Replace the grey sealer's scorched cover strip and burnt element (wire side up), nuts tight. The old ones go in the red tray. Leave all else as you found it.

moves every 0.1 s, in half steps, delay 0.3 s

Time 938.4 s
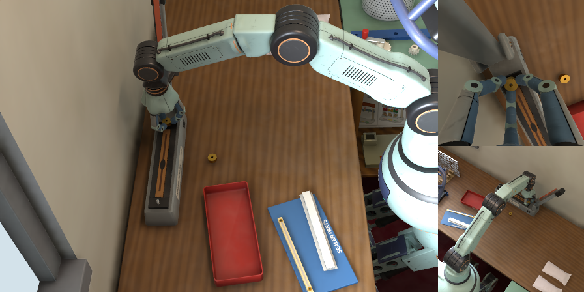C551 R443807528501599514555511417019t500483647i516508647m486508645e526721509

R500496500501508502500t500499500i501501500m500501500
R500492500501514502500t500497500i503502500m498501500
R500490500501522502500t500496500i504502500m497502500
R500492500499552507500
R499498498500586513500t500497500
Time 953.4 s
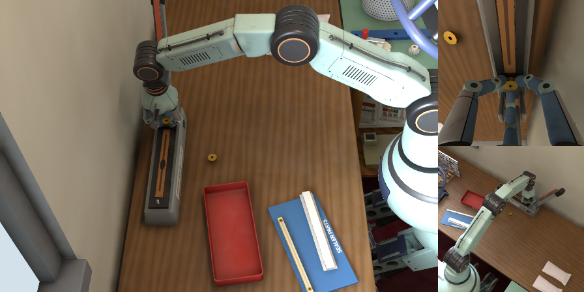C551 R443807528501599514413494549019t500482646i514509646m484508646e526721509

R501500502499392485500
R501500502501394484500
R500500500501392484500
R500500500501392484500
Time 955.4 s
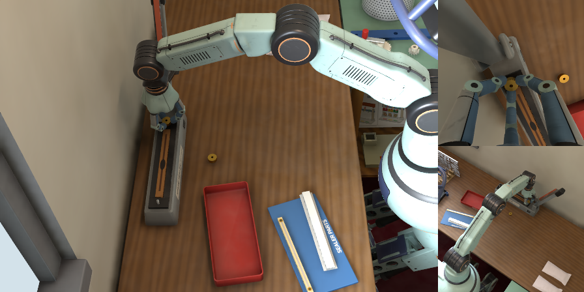C551 R443806528501599514555511417019t500483646i515509646m485509646e526721509

hold
R500488500
R500478500i488494494m509494496
R502472499
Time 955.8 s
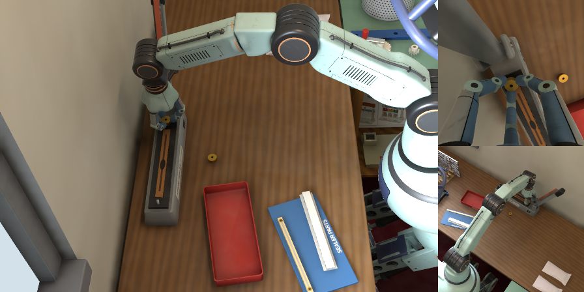C551 R443805528501599514555511417019t500483646i515509646m485509646e526721509

R510470493500504500500t500505498i492496496m505496498
R533470476500512500500
R560474467500520500500m507496497
R581486488498526501500t500506497i492495496
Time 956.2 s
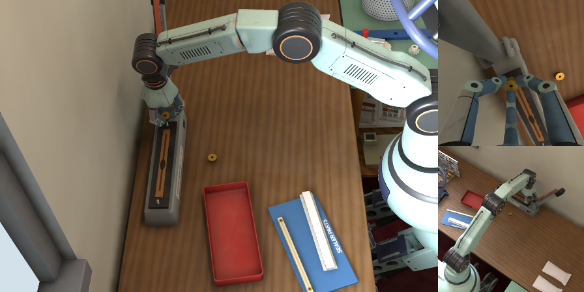C551 R443800528501599514555511417019t500483646i514509646m484509646e527719509

R590502519497530499500t500507497i491494496m509496496
R582516550497532499500t500508496i490494495m510495495
R569526570499532498500i490493494
R555534582499534498500
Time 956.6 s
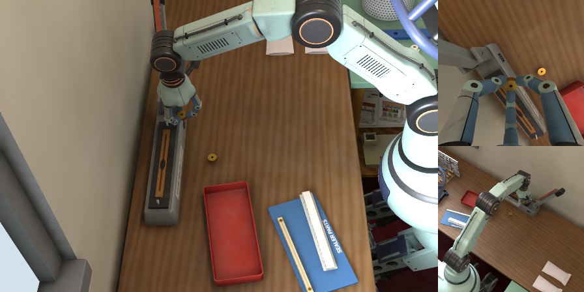C551 R458796524502599513540511409019t500483646i514509646m484509646e536707506

R544538586499536498500
R532540585500536500500t500507497i491495496m508496496
R523542585502536499500t500506497i492496496m507496497
R515544582501534497500t500505498i493496497
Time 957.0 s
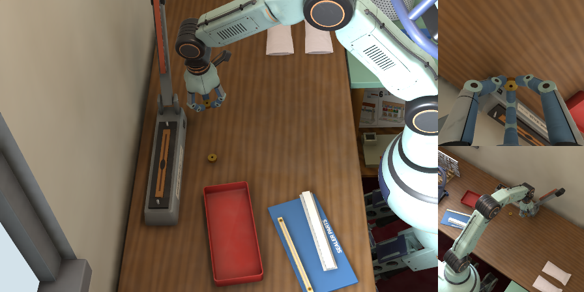C551 R472803540505599511516510402019t500483646i514509646m484509646e544701512

R508546581502534499500m507497497
R498548575502536499500
R491546565502534499500
R490540546502524499500
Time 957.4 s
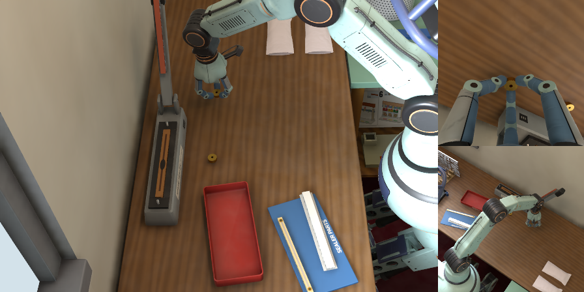C551 R477812558509599509489510401019t500483646i515509646m484509646e541705521

R491530522503514501500
R496522509503508501500
R498516501
R497508499
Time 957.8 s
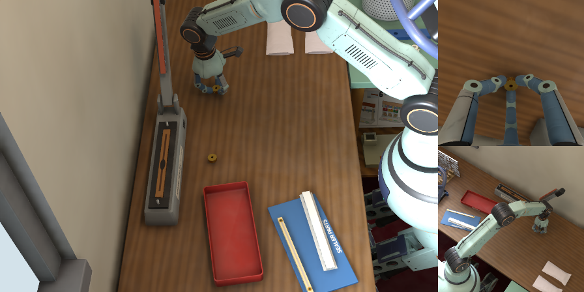C551 R476822571512599507468511406019t500483646i515509646m484509646e535716529

R500504500
Rt500507497i491495496m507496497
Rt500508497i490495495m508495497
R499502498t500506497i492496496m506496497
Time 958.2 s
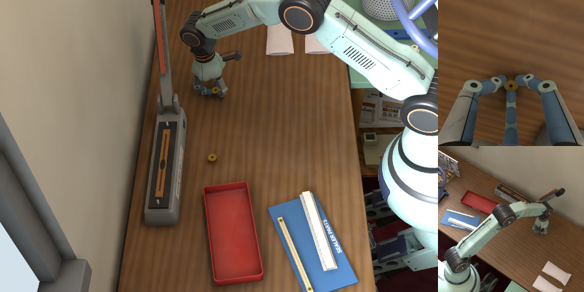C551 R475824571512599508465512407019t500482646i515508646m485509646e534718530

R499500498t500502499i497499499m502499499
Rt500499500i501501500m499501500
R500498500t500497500i503502500m497502500
R500494500t500495500i504503500m496503500
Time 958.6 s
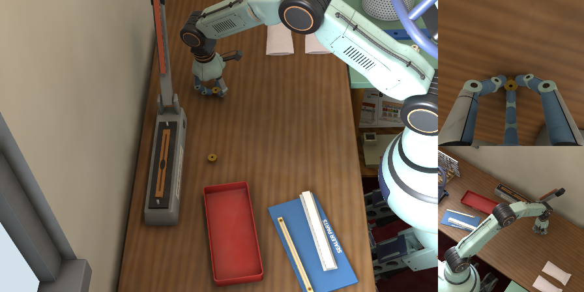C551 R475824571512599508465512407019t500482646i515508646m485509646e534718530

R500482500t500482500i516509500m484509500
R503470496500502500500t500473500i524514500m476514501
R509470478499510503500t500474500i524513500m477513501
R516474456499520503500i516509500
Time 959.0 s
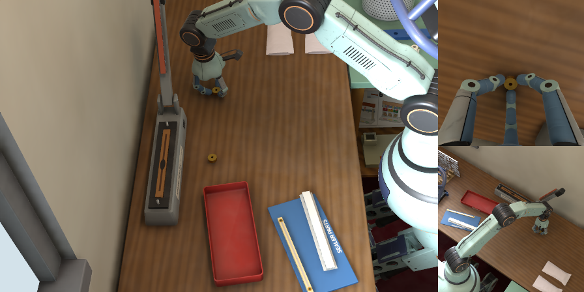C551 R475823571512599508465512407027t500478647i518511646m482511646e534718530

R518474435502528504500
R515474420503534505500
R509474412501536506500
R500476412498536505500
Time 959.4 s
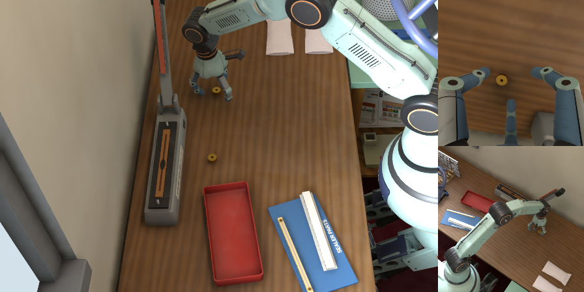C551 R477817565511599507455511411082t500450647i542524647m458524647e537712527

R491476412498534505500
R484474412500534504500
R475474412499536503500
R467474413497536504500
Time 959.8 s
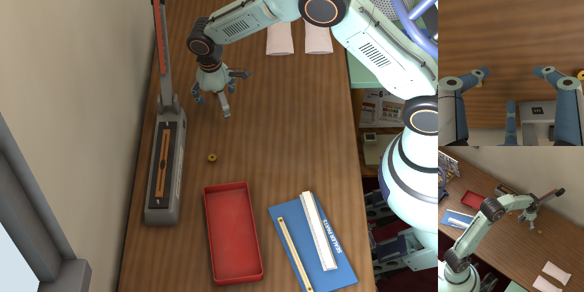C551 R479811545508600506432509427085t500450647i544525647m457525647e542703518

R462476416498534505500
R456476414498536505500
R450476415498536505500
R445476418497536504500
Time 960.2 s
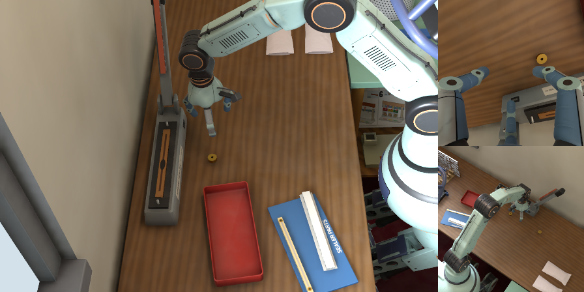C551 R472805526506600504415507448085t500450647i544525647m457525647e544700510

R443478419497534504500
R442480417498534505500
R446480415497534504500
R450482415497532504500
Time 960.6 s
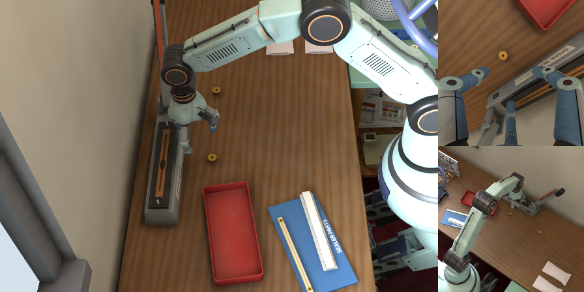C551 R461800507503600502404504473085t500450647i544525647m457525647e540703503

R459486429497526504500
R472490445497520504500
R486494469
hold
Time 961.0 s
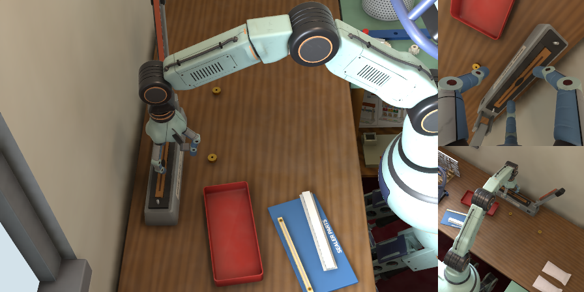C551 R449796489501600501400501497085t500450647i544525647m457525647e533710496

hold
R499500503500500500500
hold
hold
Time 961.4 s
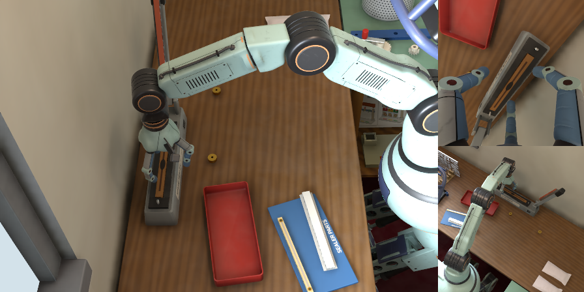C551 R446795483500600500400500504085t500450647i544525647m457525647e531714493

R487510522
R474524547
R467542559
R466552558
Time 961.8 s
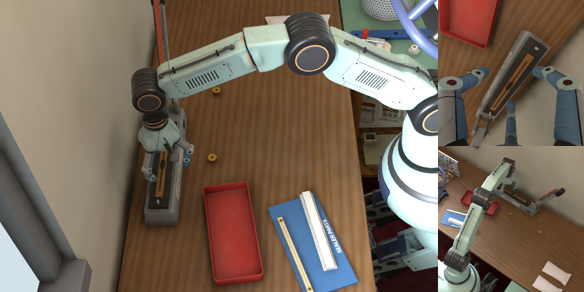C551 R446795484500600500400500504085t500450647i544525647m457525647e531714493

R478550536
R492542515
R499532503
R500524500
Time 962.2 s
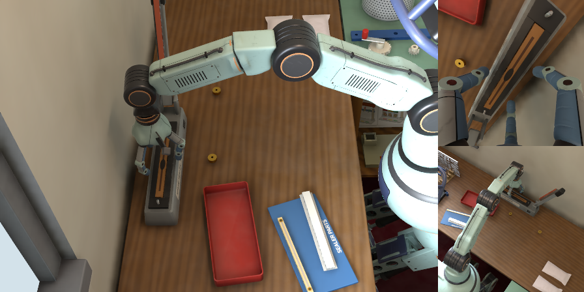C551 R439804496501600500400501504085t500450647i544525647m457525647e525722498

R500514500
hold
Rm499500500
hold
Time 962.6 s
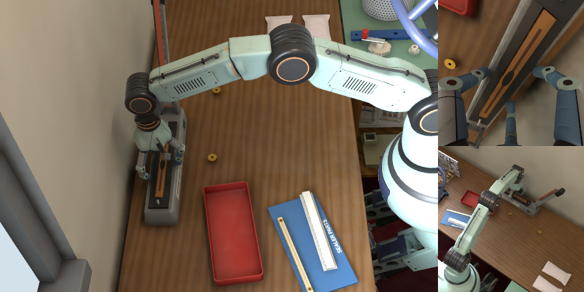C551 R439811497500600500400500504085t500450647i544526647m457525647e523726499

Rt500506500i495497500m505497500
R502500499t500512500i490494500m510494500
R502500499500502500500t500512500
Rt500512500i490493500m510493500
Rt500498500i491493500m509492500
Rt500507498i494494498m506493498
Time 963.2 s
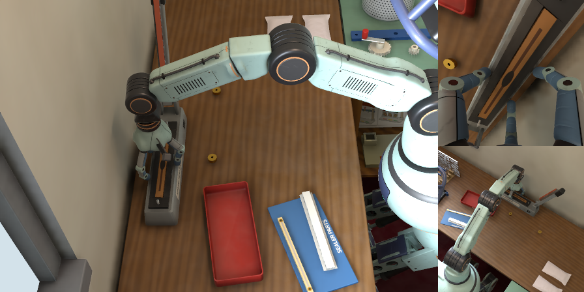C551 R439811497500600500400500504079t500454647i542526647m459525647e523725499

R502506499t500513496i487490496m513489496
Rt500520495i482487494m518486493
R502506499i485489495
Rt500521495i486488495m514488495
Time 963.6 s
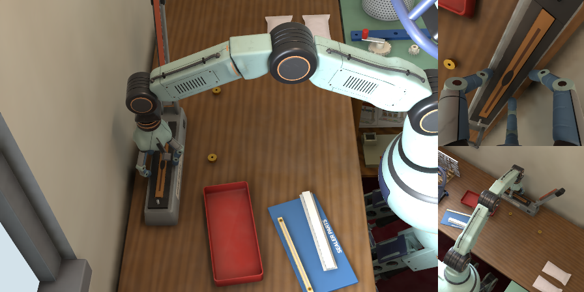C551 R439810496499600500400499505068t500457647i535523647m466523647e523725499

R500504500i491488496m509489496
Ri492487496m508488497
Ri493487496m506488497
Ri491489496m509488496
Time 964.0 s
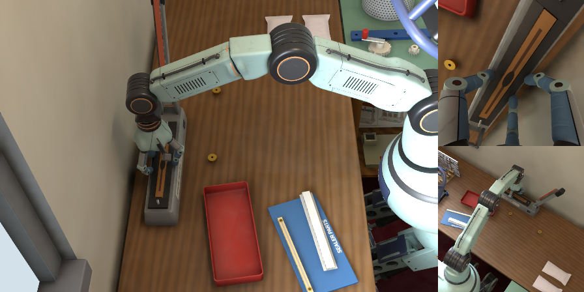C551 R439811496500600500400500505053t500459646i524520644m476520644e523725499

R500496500
R500488500
R500478500
R500474500
R500482500
hold
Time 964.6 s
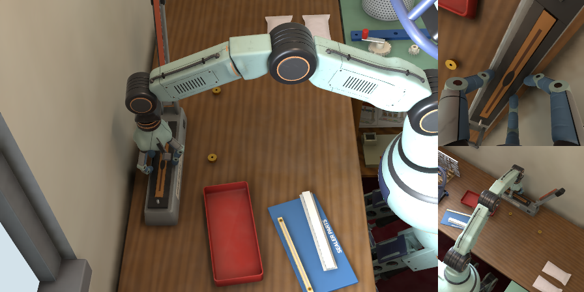C551 R439810496500600500400500505052t500460647i523520644m477520644e523725499

hold
R500498500
R502494499
R513480498i493488496
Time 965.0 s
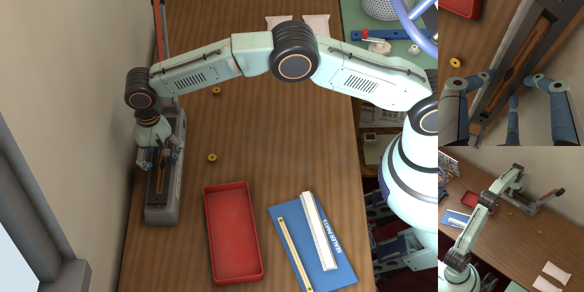C551 R439807496500600500400500505052t500460647i523520644m477520644e524724499

R531468500
R561474505
R583486514
R586500537
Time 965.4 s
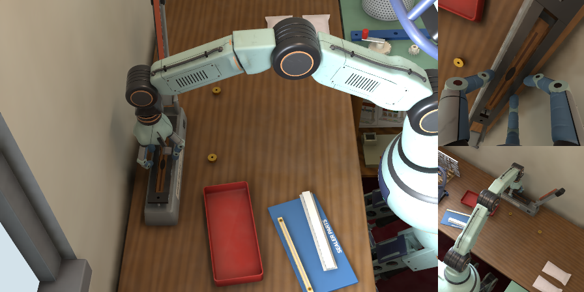C551 R441804496500600500400500505052t500460647i523520644m477520644e525722499

R577512559
R559518576
R546520586
R542518591
